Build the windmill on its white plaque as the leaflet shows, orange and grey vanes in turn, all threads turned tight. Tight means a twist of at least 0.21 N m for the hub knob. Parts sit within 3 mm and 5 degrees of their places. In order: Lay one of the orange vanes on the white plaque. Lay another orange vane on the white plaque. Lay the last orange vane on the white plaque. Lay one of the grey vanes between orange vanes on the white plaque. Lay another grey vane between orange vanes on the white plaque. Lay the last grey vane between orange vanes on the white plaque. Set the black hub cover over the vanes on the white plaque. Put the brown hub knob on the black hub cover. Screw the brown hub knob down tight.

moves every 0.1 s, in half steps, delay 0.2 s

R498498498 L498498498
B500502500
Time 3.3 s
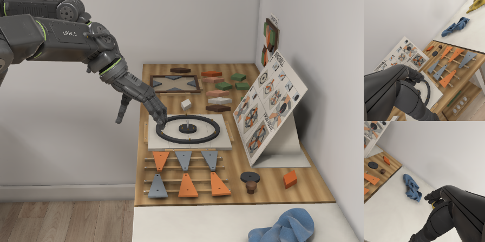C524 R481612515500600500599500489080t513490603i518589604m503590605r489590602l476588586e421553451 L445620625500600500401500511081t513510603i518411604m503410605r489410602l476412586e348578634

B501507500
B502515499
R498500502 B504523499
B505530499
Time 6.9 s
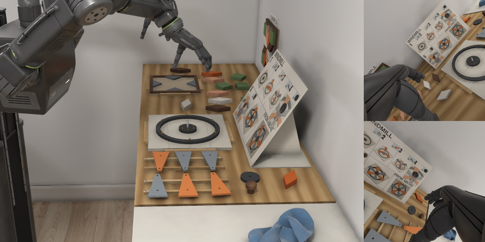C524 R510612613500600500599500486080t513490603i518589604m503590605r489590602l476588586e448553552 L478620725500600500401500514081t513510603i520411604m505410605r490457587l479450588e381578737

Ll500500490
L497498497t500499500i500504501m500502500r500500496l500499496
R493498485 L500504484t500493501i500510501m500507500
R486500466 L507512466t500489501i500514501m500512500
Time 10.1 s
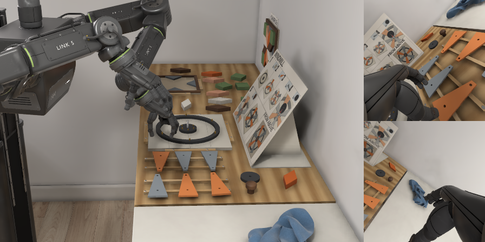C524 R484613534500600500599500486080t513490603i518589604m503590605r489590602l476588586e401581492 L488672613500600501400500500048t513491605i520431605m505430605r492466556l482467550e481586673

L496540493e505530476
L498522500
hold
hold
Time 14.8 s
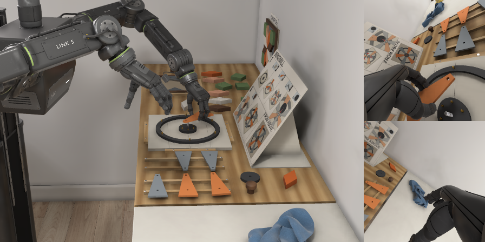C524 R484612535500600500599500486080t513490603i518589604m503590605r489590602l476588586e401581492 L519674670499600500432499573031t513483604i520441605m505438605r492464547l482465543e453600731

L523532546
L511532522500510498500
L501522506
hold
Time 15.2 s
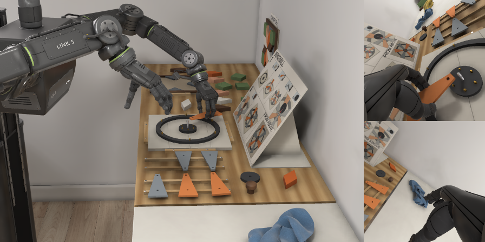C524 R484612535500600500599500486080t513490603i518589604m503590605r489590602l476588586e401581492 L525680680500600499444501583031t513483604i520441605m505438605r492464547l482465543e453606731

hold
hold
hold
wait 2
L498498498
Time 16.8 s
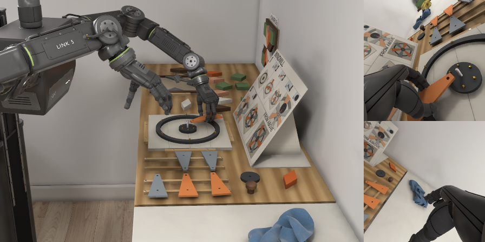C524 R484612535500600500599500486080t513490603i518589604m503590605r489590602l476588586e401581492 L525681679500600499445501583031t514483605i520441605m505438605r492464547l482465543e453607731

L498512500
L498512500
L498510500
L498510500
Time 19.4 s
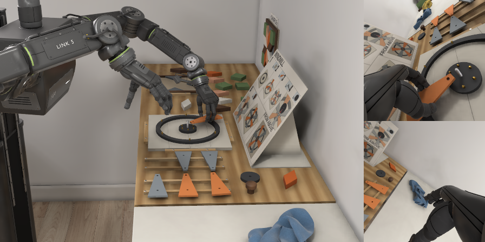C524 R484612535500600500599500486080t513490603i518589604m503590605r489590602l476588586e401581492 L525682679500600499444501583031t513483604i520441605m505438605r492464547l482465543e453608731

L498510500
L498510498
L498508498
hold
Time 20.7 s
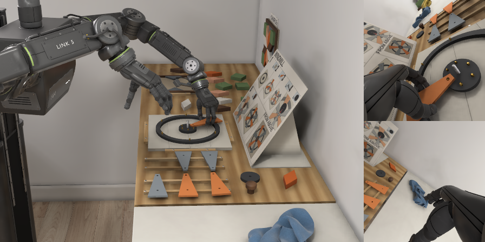C524 R484612535500600500599500486080t513490603i518589604m503590605r489590602l476588586e401581492 L525685679500600499444501583035t513485605i520439605m505436605r492464547l482465543e454609730

Li500492500m500495500r500501503l500501503
Lr500503504l501502505
L498498500m500499500r500501505l500500503
Ll500500503
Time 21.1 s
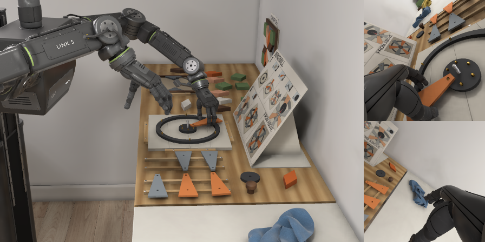C524 R484612535500600500599500486080t513490603i518589604m503590605r489590602l476588586e401581492 L525685679500600499444501583048t513491605i520431605m505431605r492465550l482466546e454609730

Lr500500503l500500501
Ll500500501
Lr500500502l501501502
L498492500t500499500
L498476498
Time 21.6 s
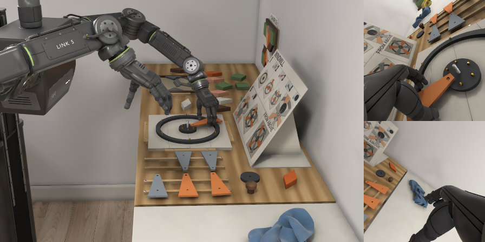C524 R484612535500600500599500486080t513490603i518589604m503590605r489590602l476588586e401581492 L525685679500600499444501583049t513492605i520430605m506430605r492466554l482467549e454609730

L499458488500498500500
L500444463500488500500
Re500498500 L501444432500478500500e521458485
L503456403500470500500
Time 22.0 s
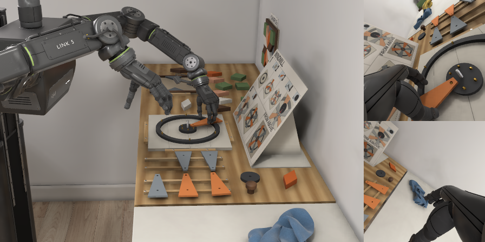C524 R484612535500600500599500486080t513490603i518589604m503590605r489590602l476588586e401581492 L525680678500600499443501582048t513491605i520430605m506430605r492466555l482467550e453608731

L503470385500464500500e551464454
L503482376500462500500e557480444
L505488374498460500500e563490433
L505490374498460500500
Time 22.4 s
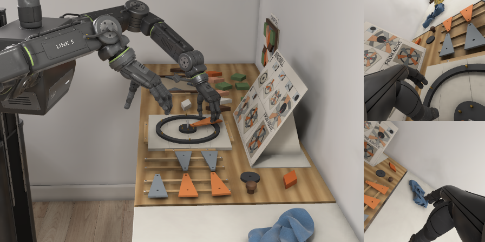C524 R484612535500600500599500486080t513490603i518589604m503590605r489590602l476588586e401581493 L526673659500600500427500569048t513491605i520430605m505430605r492466555l482467550e461600724

L505490374498458498500
L505492374500458498500
L505494374500458498500
L505498374500458498500e557514381
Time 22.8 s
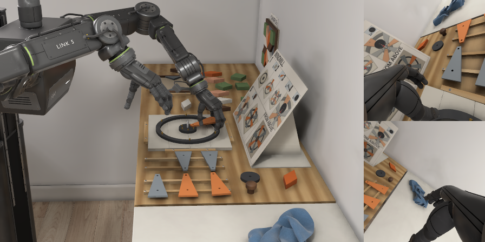C524 R484612535500600500599500486080t513490603i518589604m503590605r489590602l476588586e401581493 L527672636499600499413500549048t513491605i520430605m505430605r492466555l482467550e472601710

L505500374500460500500e550514374
L503502374500460500500e542516366
L503504376500460500500e532516360
L503506376500458498500
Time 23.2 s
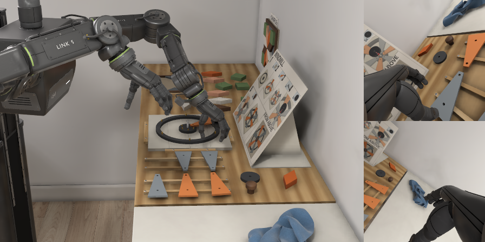C524 R484612535500600500599500486080t513490603i518589604m503590605r489590602l476588586e401581493 L528672614499600500404499526048t513491605i520430605m505430605r492466555l482467550e481603688

L503506376500458498500
L504508378500460500500
L503512385500462500500
L501520402500468500500e468550368
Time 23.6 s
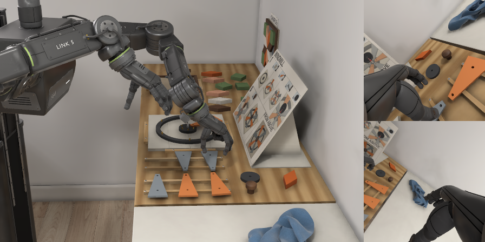C524 R484612535500600500599500486080t513490603i518589604m503590605r489590602l476588586e400581493 L530673592500600500400500502048t513491605i520430605m505430605r492466555l482467550e483607662

L500526426500474498500e464556395
L499532459e471552437
L498530484e482540465
L500522500
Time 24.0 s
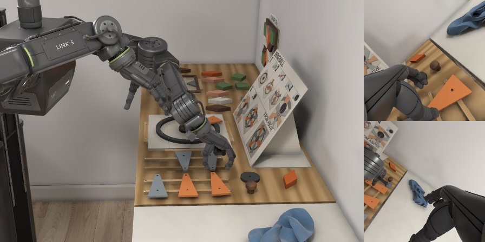C524 R484612535500600500599500486080t513490603i518589604m503590605r489590602l476588586e401581493 L530677577500600500401500485048t513491605i520430605m505430605r492466555l482467550e478616643

L498510502
hold
hold
hold
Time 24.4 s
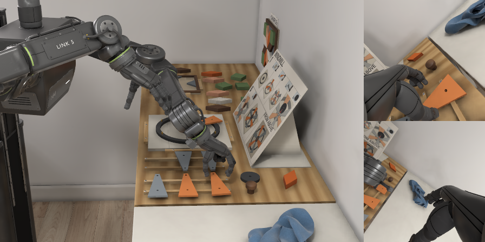C524 R484612535500600500599500486080t513490603i518589604m503590605r489590602l476588586e401581493 L530680576500600500401500485048t513491605i520430605m505430605r492466555l482467550e477619642

hold
L499498504
L499498506
hold
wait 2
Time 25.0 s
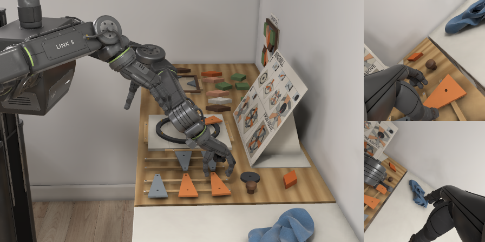C524 R484612535500600500599500486080t513490603i518589604m503590605r489590602l476588586e401581493 L530680577500600500401500485048t513491605i520430605m505430605r492466555l482467550e477619642

L499510504498498500500
L499522504
L499532504500498500500e490530490
L498534502500498500500t500498500i500503500m500503500e487534489
L498528502t500495500i500505500m500505500
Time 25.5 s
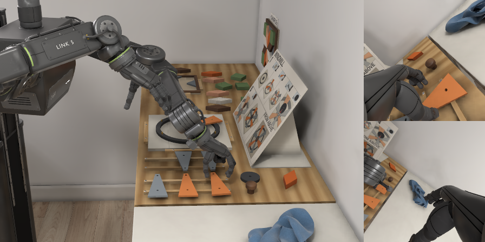C524 R484612535500600500599500486080t513490603i518589604m503590605r489590602l476588586e401581493 L530683577500600499401500484048t513491605i520430605m505430605r492466555l482467550e477621642

L498520502
L497512503t500496500i500505500m500505500
Lt500496500i500505500m500505500
Lt500496500i500505500m500505500
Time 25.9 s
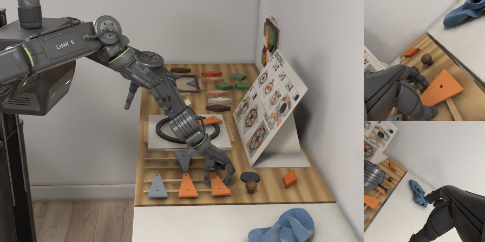C524 R484612535500600500599500486080t513490603i518589604m503590605r489590602l476588586e401581493 L530687577499600500401499483040t513487605i520435605m505435605r492466555l482467550e475625641

Lt500496500i500505500m500505500
Lt500501500i501500500m500505500
Lm500505500
Lt500496499i500502499m500501499
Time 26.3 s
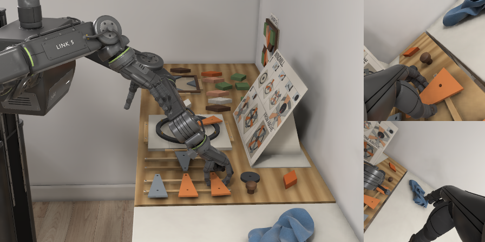C524 R484612535500600500599500486080t513490603i518589604m503590605r489590602l476588586e401581493 L530688577500600500401500483033t513485605i520438606m505440605r492466555l482467550e475625641

Lt501489498i499505499m500501499r500500499l500500499
Lt501484497i499508499m500503498r500500497l500500498
L498496502t501484497m500506498
L498482502t501486497l501500498
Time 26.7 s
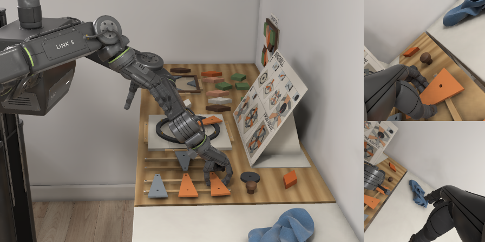C524 R484612535500600500599500486080t513490603i518589604m503590605r489590602l476588586e401581493 L530688577500600500401500483031t513484604i520439605m506441605r492466555l482467550e475625641

L497462507i499508498r500500498l501500498
L493440522r500500498
L487426544500502500500r500500498l500500498
L481432572500504500500e537442590
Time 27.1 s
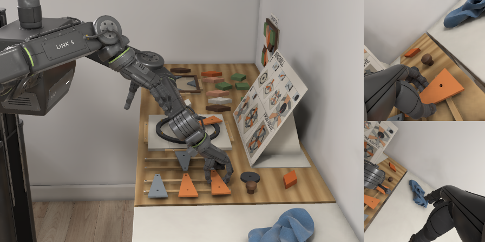C524 R484612535500600500599500486080t513490603i518589604m503590605r489590602l476588586e401581493 L530684577500600500401500483030t512483604i520439605m506441605r492466552l483467547e477622643

L472450596m499506498r500500498l500500498e534424605
L468472614500504502500e525410613
L464484623501504504500e515422613
L464492625501504504500r499499498l500499499e503444614
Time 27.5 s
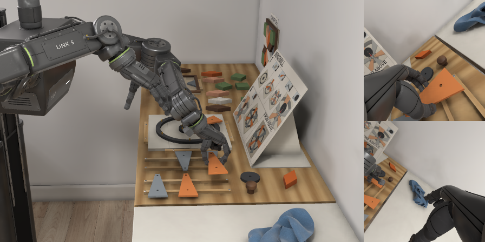C524 R484612535500600500599500486080t513490603i518589604m503590605r489590602l476588586e401581493 L527674590501600499401501485030t512483604i520439605m505442605r492466550l482467545e483610661

L464494625501504504500e494464618
L464498625500506502500e485480618
L464500625e477484616
L464504623502504502500
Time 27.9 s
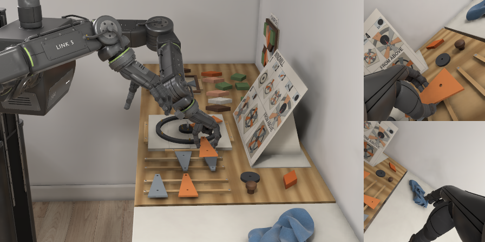C524 R484612535500600500599500486080t513490603i518589604m503590605r489590602l476588586e400581492 L521672611500600499401500488030t512483604i520439605m505442605r491465548l482466544e483602682

L464508623503504503500r500499499l500499499
L465510620500506502500
L465516618500506502500e446502606
L470524603e450502587
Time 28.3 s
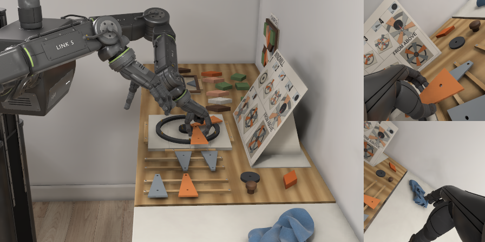C524 R484612535500600500599500486080t513490603i518589604m503590605r489590602l476588586e400581493 L516673629501600499400501490030t512483604i520439605m505442605r491465547l482466543e478601697

L475530581e458510567
L483534551e475516536
L491532525
L496522509
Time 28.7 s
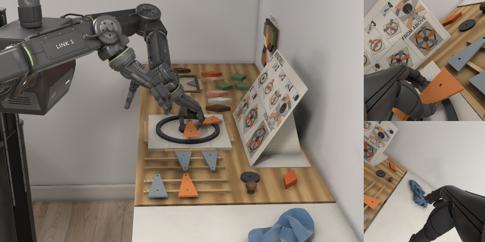C524 R484612535500600500599500486080t513490603i518589604m503590605r489590602l476588586e401581493 L511677649500600499400500493030t512483604i520439605m505442605r491464547l482465543e468603716

hold
L498502500500502500500
hold
hold
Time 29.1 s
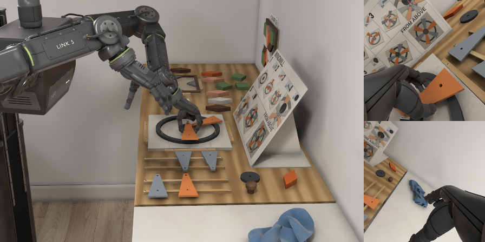C524 R484612535500600500599500486080t513490603i518589604m503590605r489590602l476588586e401581493 L510681651500600500400500493030t512483604i520439605m505442605r491464547l482465543e468604716

hold
L498500500496500499500
L500500502494498499500
L500504502494498499500
L500506502
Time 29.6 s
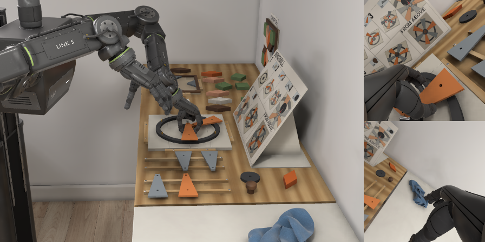C524 R484612535500600500599500486080t513490603i518589604m503590605r489590602l476588586e401581493 L510681651500600498400500494030t512483604i520439605m505442605r491464547l482465543e468604717

L498510500
L498512500
L498512500
L498512500
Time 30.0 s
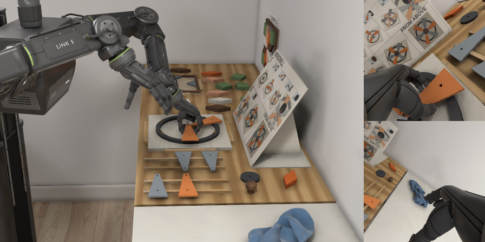C524 R484612535500600500599500486080t513490603i518589604m503590605r489590602l476588586e401581493 L510682651500600496400500493030t512483604i520439605m505442605r491464547l482465543e467606717

L498510500
L498510500
hold
hold
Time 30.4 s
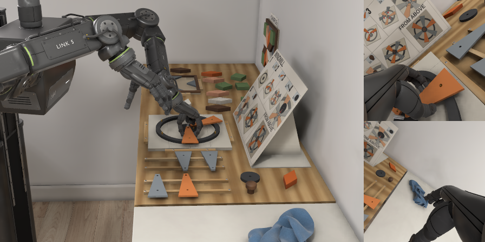C524 R484612535500600500599500486080t513490603i518589604m503590605r489590602l476588586e401581493 L510685651500600496400500493030t512483604i520439605m505442605r491464547l482465543e468607716

hold
hold
hold
L498500498
hold
hold
L498498500
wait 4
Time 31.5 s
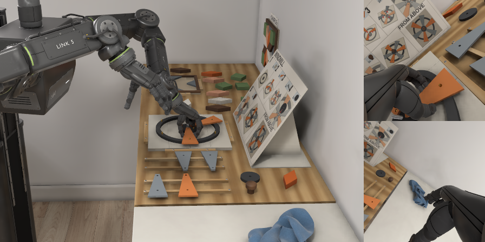C524 R484612535500600500599500486080t513490603i518589604m503590605r489590602l476588586e401581493 L510685651500600496400500493031t512483604i520439605m505441605r491464547l482465543e468607716

hold
Lt500491499i499506499m500504499
Lt500497500i500502500m500501500
Lt500501500i500499500m500499500
Lt500501500i500498500m500499500
Lt500502500i500498500m500498500
Lt500502500i500498500m500497500
Lt500506500i500494500m500492500r500500501l500500501
Li500493500m500491500r500501503l500501503
Lt501505500r500502506
Ll501502504
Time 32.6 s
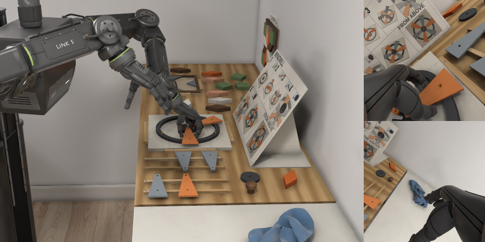C524 R484612535500600500599500486080t513490603i518589604m503590605r489590602l476588586e401581493 L510685651500600496400500493041t512488605i520434605m505435605r491465547l482465543e468607716

Lr500500503l500500503
Lr500499503
Lr500500502l500500501
Ll500500501
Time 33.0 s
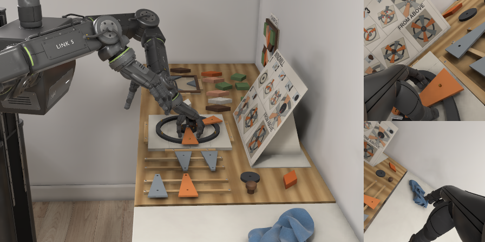C524 R484612535500600500599500486080t513490603i518589604m503590605r489590602l476588586e401581493 L510685651500600496400500493049t513491605i520430605m505430605r492466553l482467548e468607716

L498494500t500498500i500501500m500501500r500500501l501501502
L498478498t500499500r500500501
L498458490
L498442462
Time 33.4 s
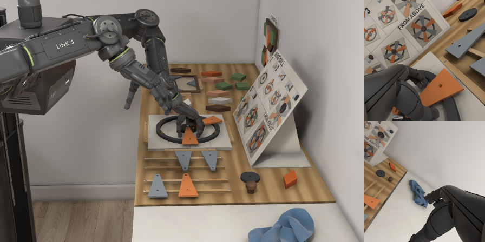C524 R484612535500600500599500486080t513490603i518589604m503590605r489590602l476588586e401581493 L510685651500600496400500493048t513491605i520430605m505430605r492466555l482467549e468607716

L496440429
L495452397502502500500e552476421
L495468378e561468388
L493482368e560456364
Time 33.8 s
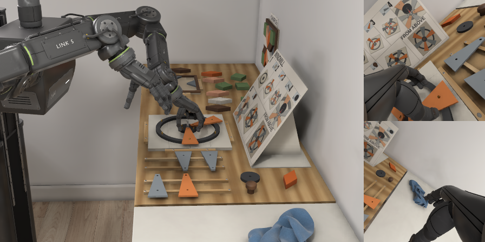C524 R484612535500600500599500486080t513490603i518589604m503590605r489590602l476588586e401580493 L510675640500600496400500493048t513491605i520431605m505431605r492466555l482467550e472603710

L493488366502500500500e549452354
L493492366e536456349
L495494366e523482357
L495500366e513508368
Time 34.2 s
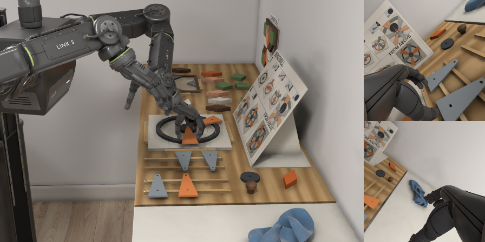C524 R484612535500600500599500486080t513490603i518589604m503590605r489590602l476588586e401581493 L509672617500600498400500494048t513491605i520431605m505431605r492466555l482467550e482595685

L495504368502502500500
L493508368
L494512372
L493518385e484556399
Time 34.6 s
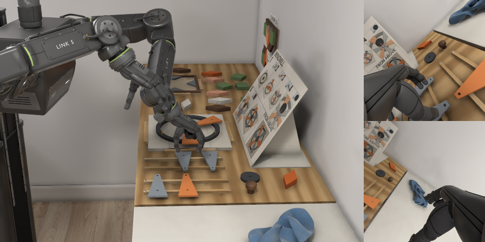C524 R484612535500600500599500486080t513490603i518589604m503590605r489590602l476588586e401581493 L509673596500600500400500494048t513491605i520431605m505431605r492466555l482467550e483596667

L496526407e481572424
L498532443e485574452
L499532476500500498500e490564482
L499524496
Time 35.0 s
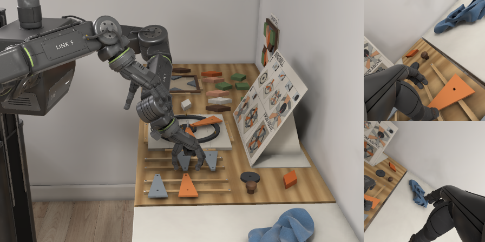C524 R484612535500600500599500486080t513490603i518589604m503590605r489590602l476588586e401580493 L508677575499600500400499494048t513491605i520431605m505431605r492466555l482467550e480608646

hold
hold
hold
hold
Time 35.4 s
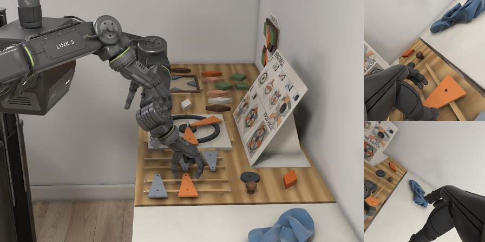C524 R484612535500600500599500486080t513490603i518589604m503590605r489590602l476588586e401581493 L508680574500600500400500494048t513491605i520431605m505431605r492466555l482467550e479613646

hold
hold
L501498504
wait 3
L499510504
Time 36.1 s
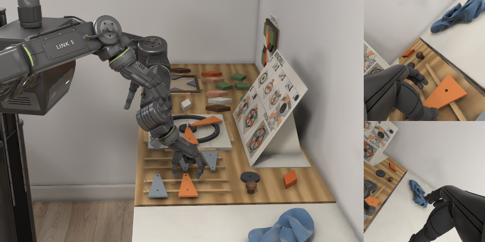C524 R484612535500600500599500486080t513490603i518589604m503590605r489590602l476588586e401581493 L509680574500600500400500494048t513491605i520431605m505431605r492466555l482467550e480613646

L499522504e496526501
L499530504e494540501
L501532504t500497500i500503500m500503500e492548502
L498528502t500495500i500505500m500505500e492544500
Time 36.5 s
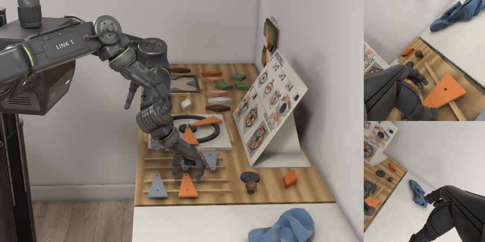C524 R484612535500600500599500486080t513490603i518589604m503590605r489590602l476588586e401580493 L509683575500600500400500494048t513491605i520431605m505431605r492466555l482467550e479617646

L498522502i500505500e492536502
L498512502t500496500i500505500m500505500e494522501
Lt500496500i500505500m500505500
Lt500496500i500505500m500505500
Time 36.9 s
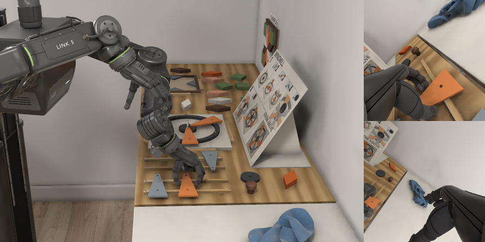C524 R484612535500600500599500486080t513490603i518589604m503590605r489590602l476588586e401580493 L509688575500600500400500494038t513486605i520436605m505436605r492466555l482467550e478623647

Lt500496500i500505500m500505500
Lt500501500i500500499m500505500
Lm500505500
Lt500495499i500503499m500501499
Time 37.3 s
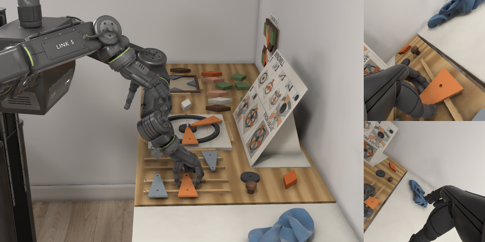C524 R484612535500600500599500486080t513490603i518589604m503590605r489590602l476588586e401580493 L509688575500600500400500494032t513485605i520439606m505441605r492466555l482467550e478623647

Lt500487498i499506500m500502499r500500498l500500499
Lt501482496i499509499m500503498l500500498
L498496502t501484497i499508499m500505498r500500497l501500498
L498480502i499509498m500506498l501500498
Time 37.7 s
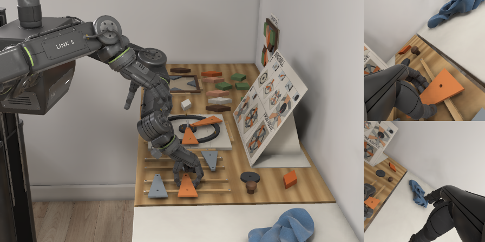C524 R484612535500600500599500486080t513490603i518589604m503590605r489590602l476588586e401580493 L509688575500600500400500494030t512484604i520440605m505442605r492466554l482467549e478623647

L497460507500502500500t502486497r500500498l501500498e510468508
L494436526500514500500r500500498e523436538
L489424554500530500500e531412575
L487436587500548500500r500500498l500500498e530422616
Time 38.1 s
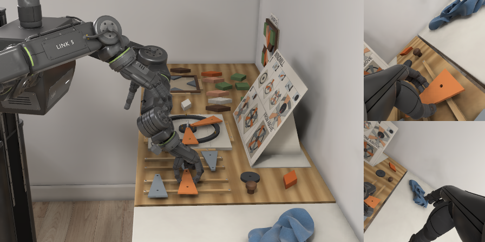C524 R484612535500600500599500486080t513490603i518589604m503590605r489590602l476588586e401580493 L508682576500600500400500497030t512483604i520440605m505442605r492466552l483467547e480618649

L482458613500562502500e520438651
L479478626500572502500e504456665
L478486630500574502500r500500498l500499498
L478490630500574502500
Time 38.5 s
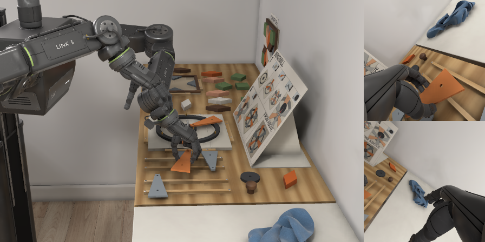C524 R484612535500600500599500486080t513490603i518589604m503590605r489590602l476588586e401581493 L506674593501600500405501530030t513483604i520440605m505442605r492467550l482467545e484606673

L478492630502574502500
L476494630502576502500e444460642
L476496630500576502500r500499499l500499499
L478498630498574502500e429462614
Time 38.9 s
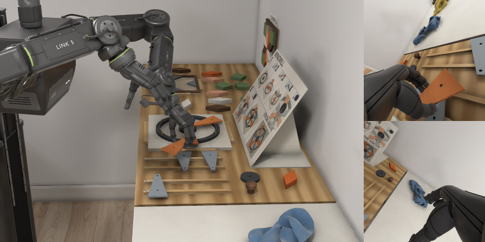C524 R484612535500600500599500486080t513490603i518589604m503590605r489590602l476588586e400581492 L503672612501600500423500564030t513483604i520440605m505442605r492467548l482466543e479602695

L479500628498574502500e427482602
L483502625498572500500e423514595
L482502623498572500500r499499500
L480504623498572500500
